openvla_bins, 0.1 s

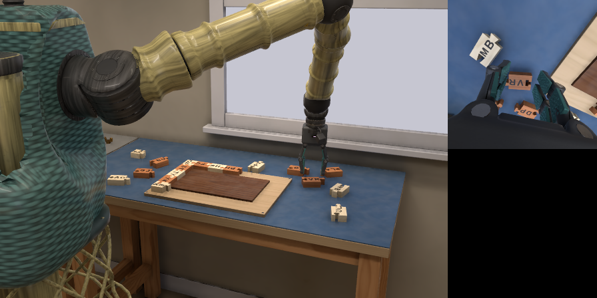R 299 61 1644, 1 94 33, -98 -6 20, 55. Base. Camera 678, -1 -95 -33

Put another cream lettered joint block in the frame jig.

143 132 123 128 147 134 125 128 128 128
